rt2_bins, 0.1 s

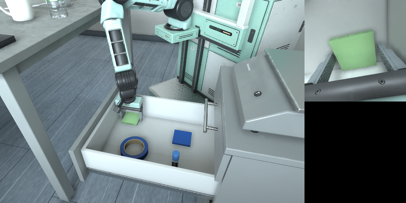R 635 111 14, -8 -8 -99, 71 -71 0, 85. Camera 918 763 656, -41 -67 -61, -85 52 0

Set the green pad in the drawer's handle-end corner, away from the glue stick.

0 128 128 129 124 122 130 46
